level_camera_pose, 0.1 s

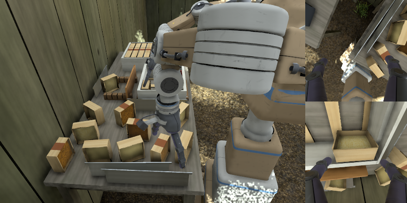R -65 590 1042, -39 91 -10, -8 -14 -99, 110, tips 0 -63 146, 0 63 147. L 26 457 400, 0 100 0, -50 0 86, 126, tips 0 75 146, 0 -74 147. Base. Camera 728, -2 58 81, 100 4 0
R484647511461591490492486401110t500500500i500500500 L506614350500600500450500586126t500500500i500500500 B500500500

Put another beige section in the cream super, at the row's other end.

R484641510462593500491496400111t500500501
